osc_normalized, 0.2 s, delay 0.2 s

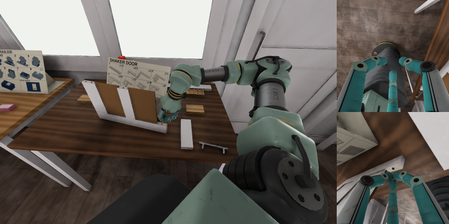R 435 -324 105, 26 17 -95, -87 46 -15, 3, tips 0 -10 146, 8 4 147, -9 5 147. L 383 258 337, 0 1 -100, 99 -17 0, 32, tips 0 24 146, 21 -12 146, -20 -11 146. Base. Head -40 42. Camera 89 -55 541, 56 -48 -67, -65 -76 0

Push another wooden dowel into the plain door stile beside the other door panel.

[0.000, 0.000, 0.000, 0.000, 0.000, 0.000, 1.00, 0.000, 0.000, 0.000, 0.000, 0.000, 0.000, 0.000, 0.000, 0.000, 0.000, 0.000, 0.000, 0.000, 0.000, 0.000, 0.55, 0.000, 0.000, 0.000, 0.000, 0.000, 0.000, 0.000, 0.000, 0.000, 0.000, 0.000, 0.000, 0.000, 0.000]
